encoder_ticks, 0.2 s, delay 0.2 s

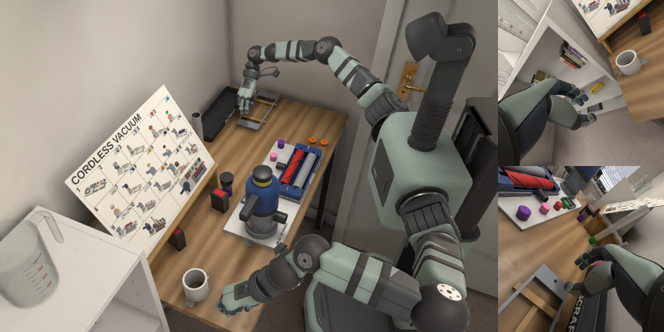R joints 123 60 7 53 -11 -74 -102, 480 -513 90, 3 7 -100, 42 90 7, 36, tips 13 15 104, 20 63 105, 5 64 106, -8 34 55. L joints 147 61 44 108 60 -1 -47, 512 340 201, -1 -1 -100, -100 0 1, 26, tips 13 -20 105, 20 -58 106, 6 -58 105, -9 -34 55. Torso joints 612. Base. Camera 489 776 1092, -1 -70 -71, -100 1 0
3450,2725,2128,2651,1927,1204,891,36,13,15,104,20,63,105,5,64,106,-8,34,55,3718,2746,2551,3276,2734,2038,1517,26,13,-20,105,20,-58,106,6,-58,105,-9,-34,55,612,0,0,2048

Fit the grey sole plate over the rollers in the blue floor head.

3420,2734,2139,2664,1913,1233,883,41,13,12,104,20,66,105,5,66,106,-8,34,54,3717,2745,2551,3275,2734,2038,1517,26,13,-20,105,20,-58,106,6,-58,105,-9,-34,55,612,0,0,2048
